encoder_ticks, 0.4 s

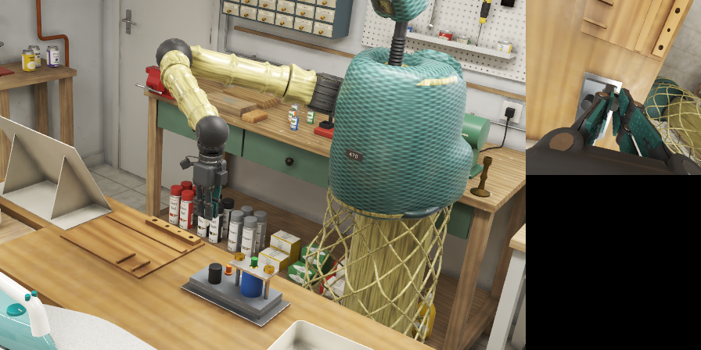R joints 105 42 73 110 -81 -81 -32, 693 -129 206, -1 -1 -100, -99 -14 1, 10. Torso joints 688. Camera 1878 1053 1042, -70 -59 -39, -67 74 9
3246,2528,2882,3304,1124,1129,1681,10,688

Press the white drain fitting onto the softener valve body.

3211,2474,2875,3277,1098,1162,1710,0,688
